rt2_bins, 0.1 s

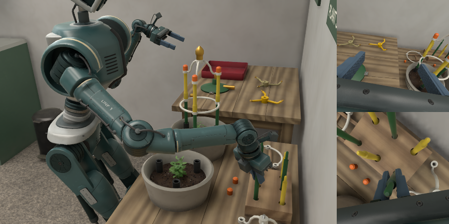R 634 -253 129, 29 25 -92, 65 -76 0, 13. L 320 401 416, 91 -23 -35, -28 -96 -9, 110. Base. Camera 472 -1146 776, -12 90 -42, 99 12 -4

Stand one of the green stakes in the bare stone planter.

0 127 128 139 128 128 128 255 128 128 128 128 128 128 0 128 128 128
